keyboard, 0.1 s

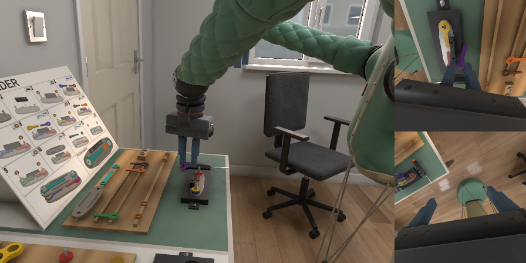R 143 76 916, 0 100 0, 34 0 94, 110. L -10 308 669, -1 100 -1, -93 0 36, 21. Base. Camera 1190, 1 32 95, 100 -4 0

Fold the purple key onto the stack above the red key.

L> d7 f2 w6 q4 x21
